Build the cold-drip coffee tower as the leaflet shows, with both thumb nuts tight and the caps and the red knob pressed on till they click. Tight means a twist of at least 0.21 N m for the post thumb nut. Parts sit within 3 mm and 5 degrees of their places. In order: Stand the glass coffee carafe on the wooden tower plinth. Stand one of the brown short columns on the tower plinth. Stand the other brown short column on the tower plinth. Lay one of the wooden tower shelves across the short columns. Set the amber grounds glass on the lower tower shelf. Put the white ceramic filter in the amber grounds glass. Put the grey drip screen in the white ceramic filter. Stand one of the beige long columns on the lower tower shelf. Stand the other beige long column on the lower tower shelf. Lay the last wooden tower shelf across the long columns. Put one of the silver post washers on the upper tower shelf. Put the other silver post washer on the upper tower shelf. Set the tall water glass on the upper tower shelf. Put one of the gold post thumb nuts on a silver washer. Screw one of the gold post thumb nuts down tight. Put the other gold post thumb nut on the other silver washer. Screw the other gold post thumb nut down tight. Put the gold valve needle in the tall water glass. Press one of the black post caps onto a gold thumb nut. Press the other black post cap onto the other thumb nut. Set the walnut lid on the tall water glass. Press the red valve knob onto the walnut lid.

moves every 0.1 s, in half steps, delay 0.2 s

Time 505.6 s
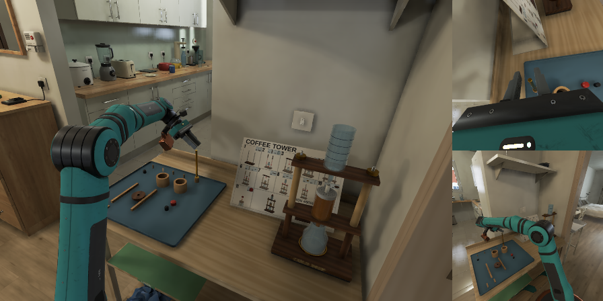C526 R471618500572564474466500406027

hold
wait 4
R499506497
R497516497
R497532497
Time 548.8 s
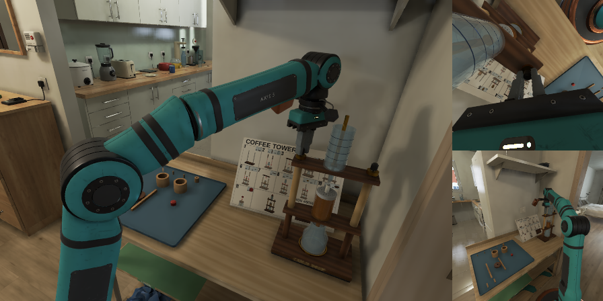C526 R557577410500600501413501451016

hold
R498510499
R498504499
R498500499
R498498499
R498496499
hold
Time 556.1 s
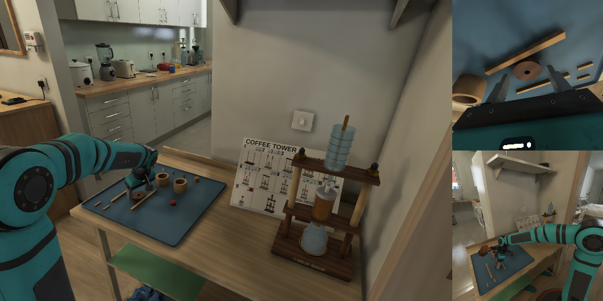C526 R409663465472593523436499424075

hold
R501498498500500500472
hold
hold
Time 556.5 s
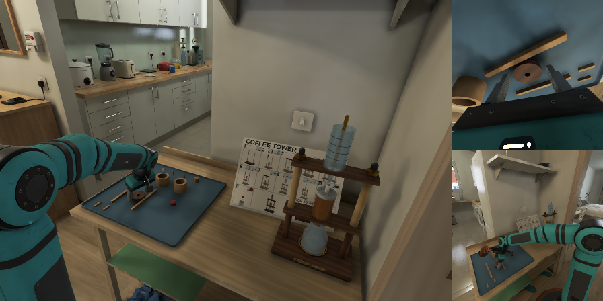C526 R409663465472593523436499424062

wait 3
R498480499
R503462499502502501500
R516438493502504501500
R536424486502508501500
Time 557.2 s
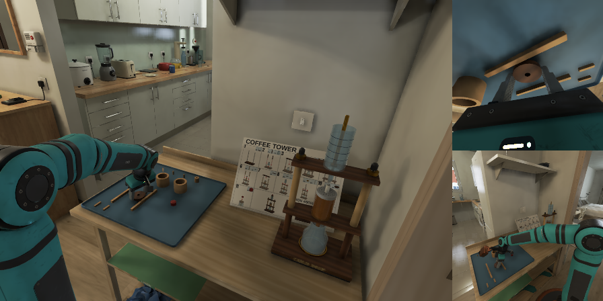C526 R409662465472593523435499424056

R559414476500514500500
R578412470501520498500
R593412465499522497500
R598416463499524497500
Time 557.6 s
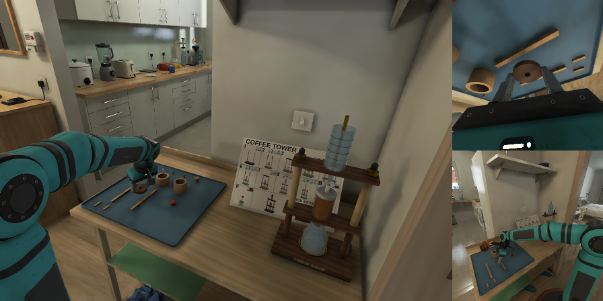C526 R416649462473593525431499427056

R603418463498524499500
R603420463500524500500
R603420461501524498500
R603420461501524498500
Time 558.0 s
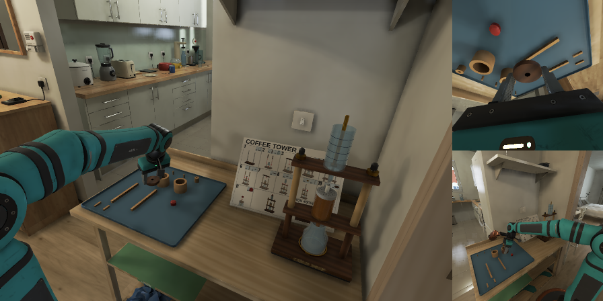C526 R433635456477593528421499438056

R603420461499524497500
R603422461499524497500
R603422461499526497500
R604422459501526498500
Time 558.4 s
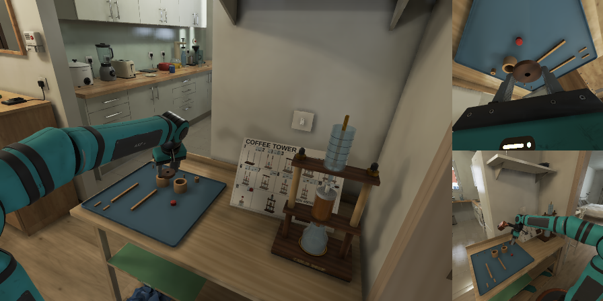C526 R451621449481593531413499450056

R606422460500524500500
R606422460498524499500
R605424461498524499500
R605424461499526497500
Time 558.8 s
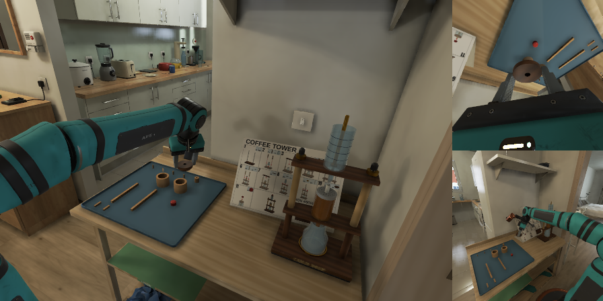C526 R469608442486593534407499464056

R606424460499526497500
R606422460499526497500
R606422460501524498500
R606424460500524500500
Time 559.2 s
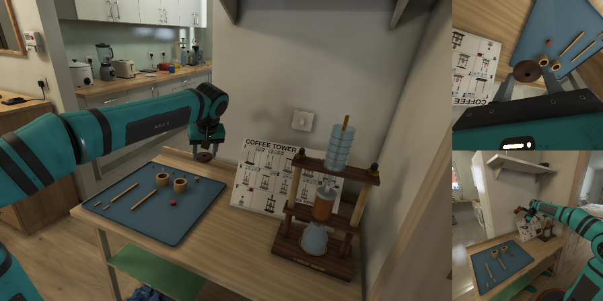C526 R487594435492593535402499479056

R606424460500524500500
R606424460498526499500
R606424460499526497500
R604422459499526497500
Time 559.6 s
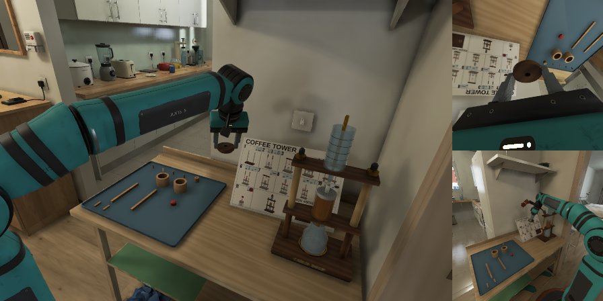C526 R506581428496593536400499493056

R604422459499524497500
R604422459498524499500
R606424460500524500500
R606424460500526500500
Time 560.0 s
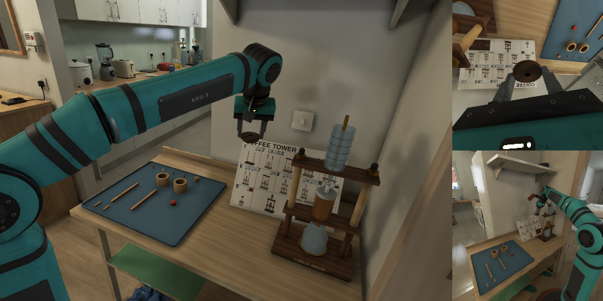C526 R524568421503593536400500508056

R606424460501526498500
R606426460499526497500
R606426460499524497500
R607426458498524499500
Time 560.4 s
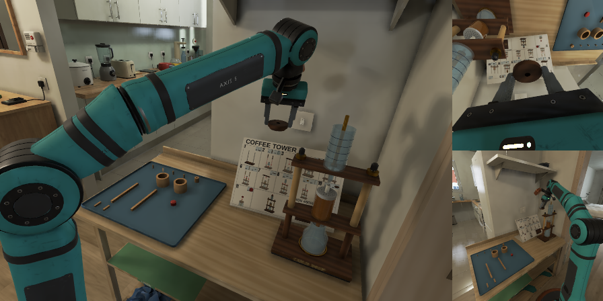C526 R543554414508593535403499524056

R607428458500524500500
R607430458500526500500
R599440461501524498500
R589454464499522497500
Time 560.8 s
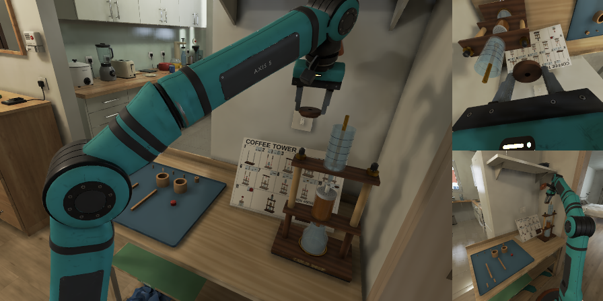C526 R562542407513593533407499538056

R568476473498516499500
R551496479500512500500
R528516489
R511522494
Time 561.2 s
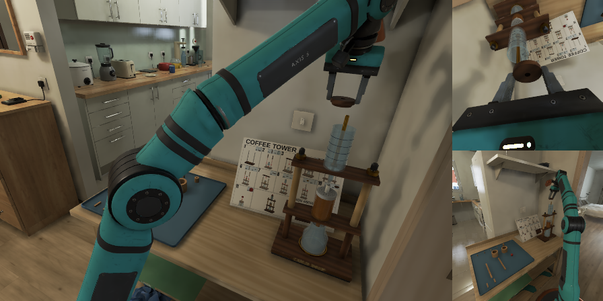C526 R577535401517593531413500549056

R500518496
hold
hold
R499498497500502500500
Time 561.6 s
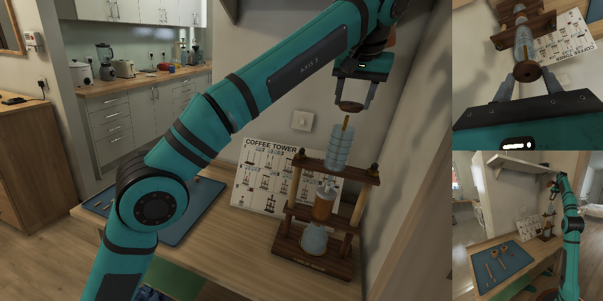C526 R579538400518593531414500551056

hold
hold
hold
hold
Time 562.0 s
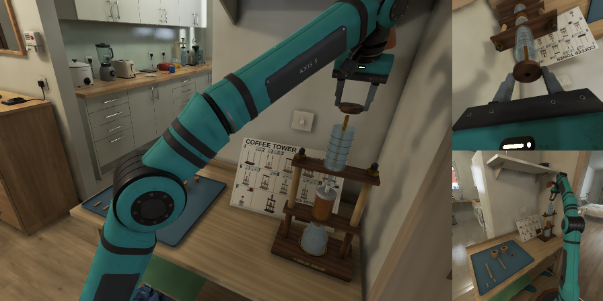C526 R579538400518593531414500551056

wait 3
R495496496
hold
hold
R496498499
R496498500
R494500500
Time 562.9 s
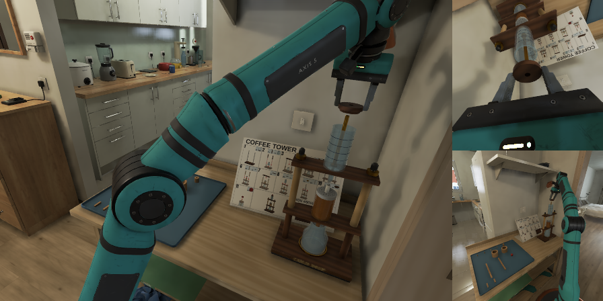C526 R579538400518593531414500551056

R494502500
R496506499
R496508499
R497510497
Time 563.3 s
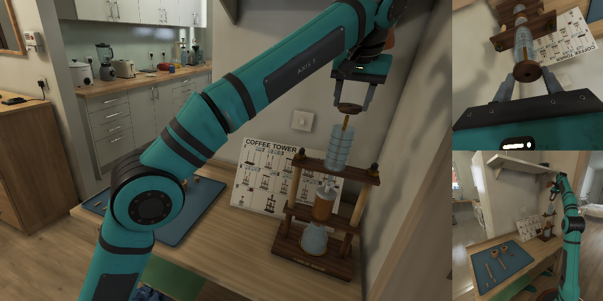C526 R579539400518593531414500551056

R497510497
R497510497
R499510497
R499512497
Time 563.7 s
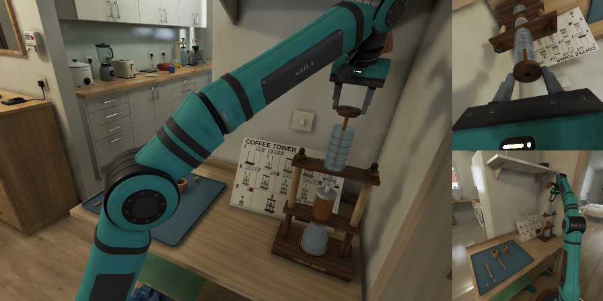C526 R578541400518593531414500551056

R499510497
R497510497
R497510497
R497510497
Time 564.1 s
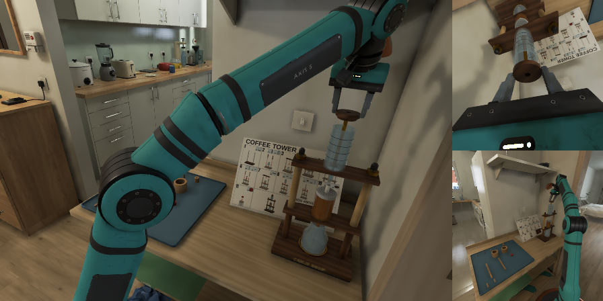C526 R579544400518593531414500551056

R497510497
R497510497
R496510499
R496510499
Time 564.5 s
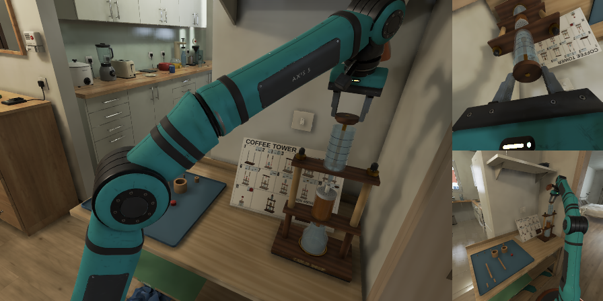C526 R579546400518593531414500551056

R498510499
R499510497
R499510497
R497510497
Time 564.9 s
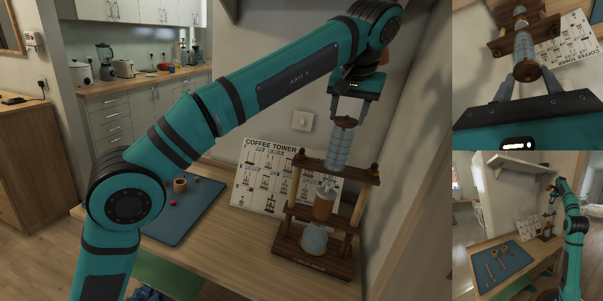C526 R579549400518593531414500551056

R497510497
R497506497
R497502497
hold
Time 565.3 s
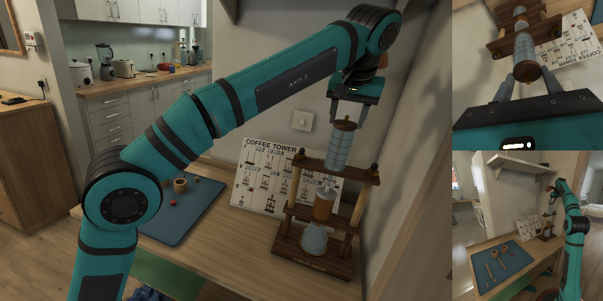C526 R579551400518593531414500551056

hold
R499498497501500498514
hold
R499496497
hold
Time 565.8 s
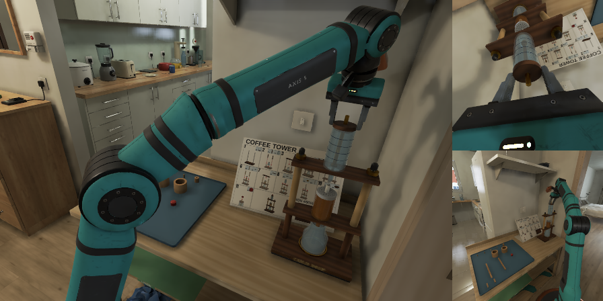C526 R579551400518593531414500551056

hold
hold
hold
hold
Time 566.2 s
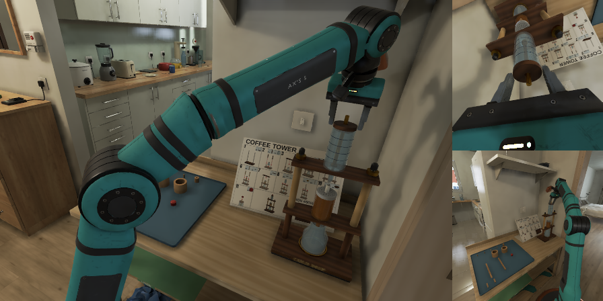C526 R579551400519593531414500551070

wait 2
R487486489
R476476480499502497500
R449466472497502497500
R427466472498504495500
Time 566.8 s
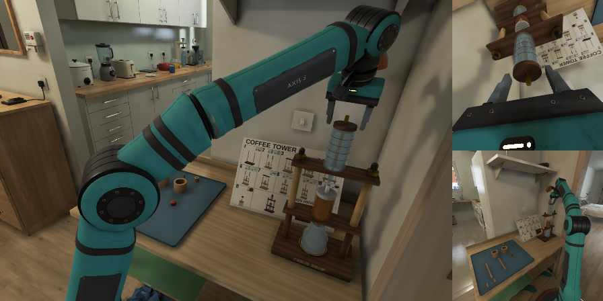C526 R578550399519593531414500551070

R403482484497504497500
R387502497497504497500
R383530515
R385552526
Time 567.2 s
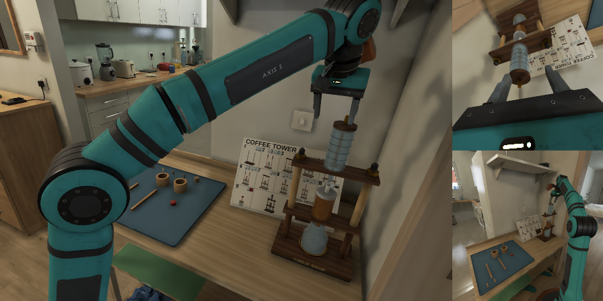C526 R563547396522593529416503553070

R394568536
R400578543500500500496
R405584545
R405586545502498501495
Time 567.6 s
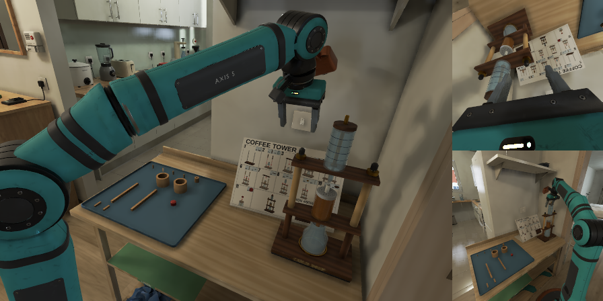C526 R544558403523593528416504554066

R407586545501498503500
R408586544501498503496
R409586546
R407586545502498501495
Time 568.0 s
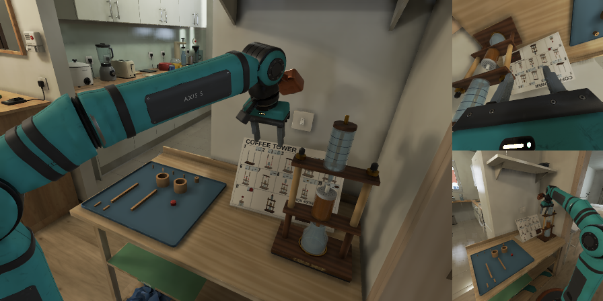C526 R528574411522593528415504553057

R407586545
R407586545501498503496
R409588546
R411586547501500503496
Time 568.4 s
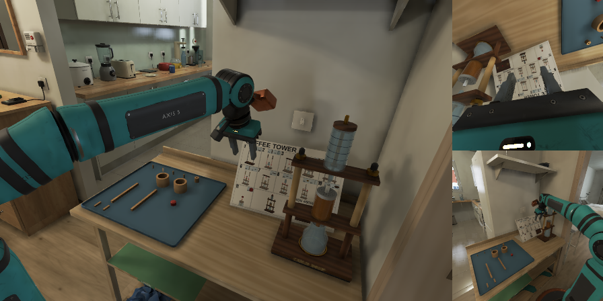C526 R512589420521593528415504553048

R411588547
R411588547501498503497
R409588546
R411588547
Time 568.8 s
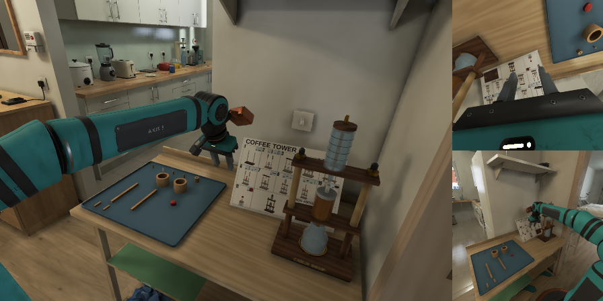C526 R497605428521594528415503553041

R411588547
R411590547501498503500
R411590547
R411590547
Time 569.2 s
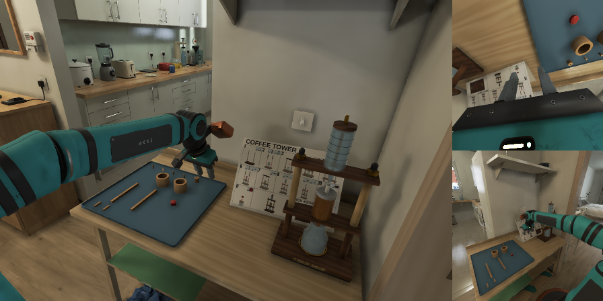C526 R481621437520594529414502552041

R413590548
R413590548501498503500
R415590547
R416590545
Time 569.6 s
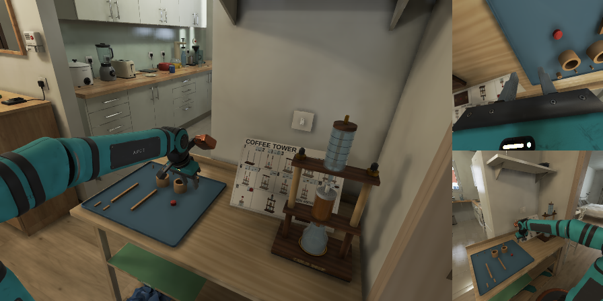C526 R466638446519594529414502551041

R426584540
R437572536501500503500
R454556525
R468536516
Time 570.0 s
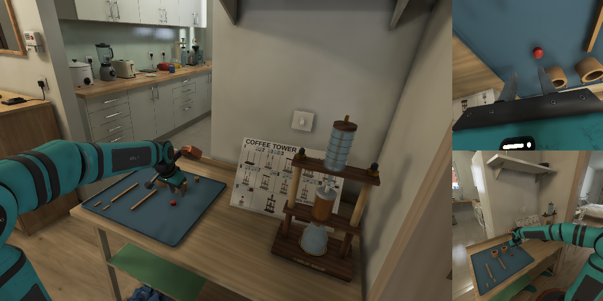C526 R453653453518594529414501551041

R484518507
R493506502
hold
hold
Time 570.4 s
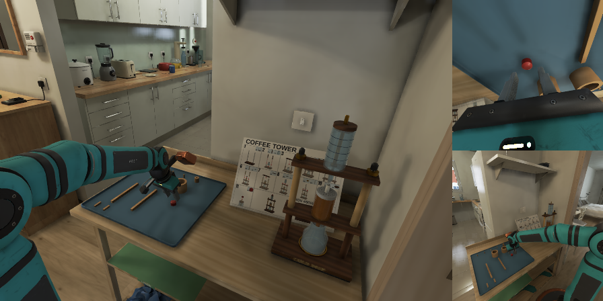C526 R449658456518594529414500551041

hold
hold
R501498498
R503498499
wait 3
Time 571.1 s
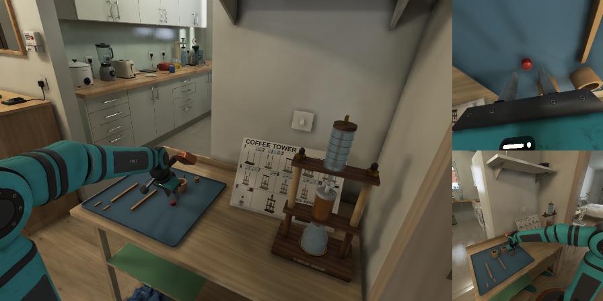C526 R449658456517594529414500551041

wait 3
R500504500
R498512499
R498524499
R499530497
R501530498
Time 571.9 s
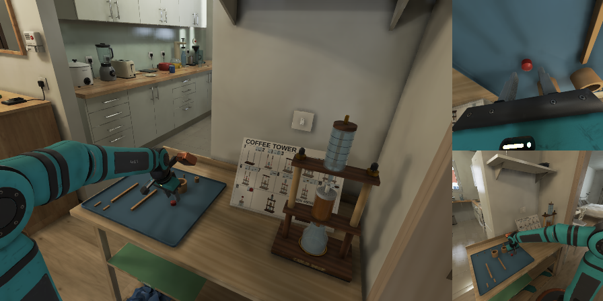C526 R449660456517594529414500551041

R501522498
R499512497
R499504497
hold
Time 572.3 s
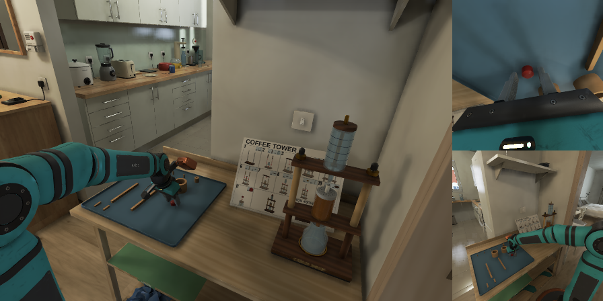C526 R449665456517594529414500551041

hold
R500498500500498500473
hold
hold
hold
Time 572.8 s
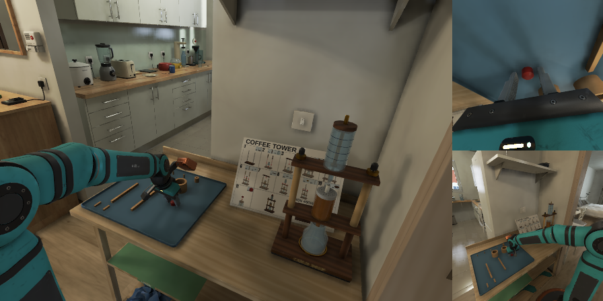C526 R449665456517594529413500550041

hold
hold
hold
hold
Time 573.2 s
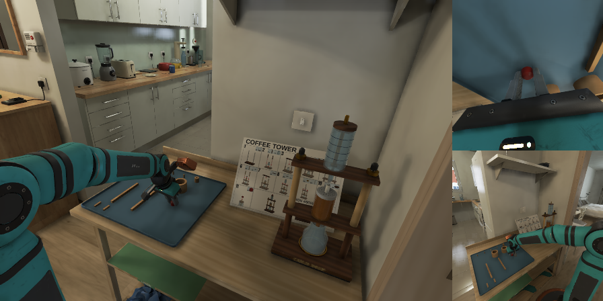C526 R449665456517594529413500550023

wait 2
R499480497
R501460496
R514432491
R534416485
R557404475
R575400467
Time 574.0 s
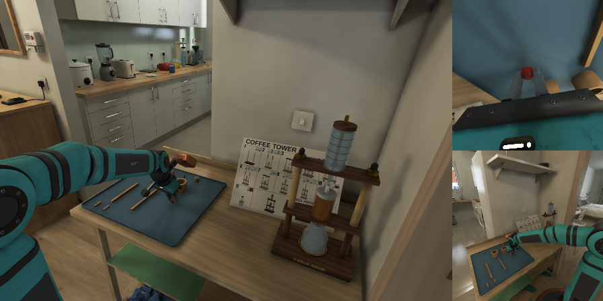C526 R450658455517594529413500550023

R585400462500502500500
R589402459
R591406460
R592406461
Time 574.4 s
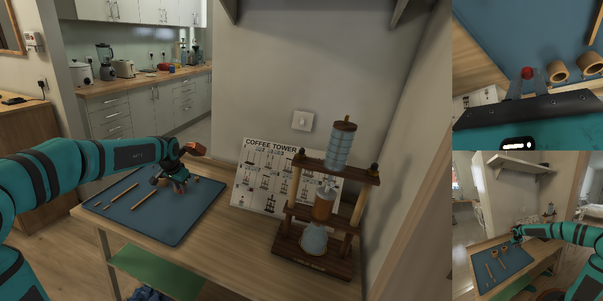C526 R463641450516594530413499550023

R595404460
R595406460
R593406459
R593408459
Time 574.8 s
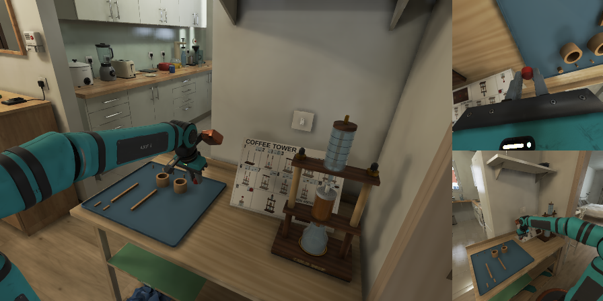C526 R479625443516594530414499550023

R593408459
R596408458
R596408458
R596408458
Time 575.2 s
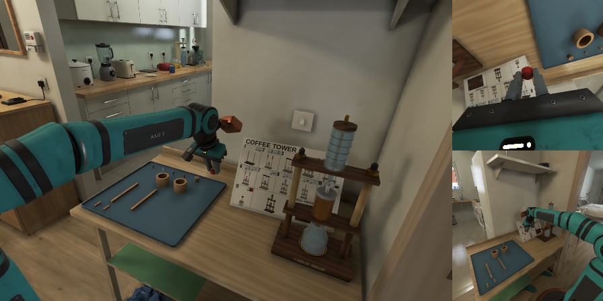C526 R496609436516594530414499550023

R593408459
R593408459
R593408459
R593410459
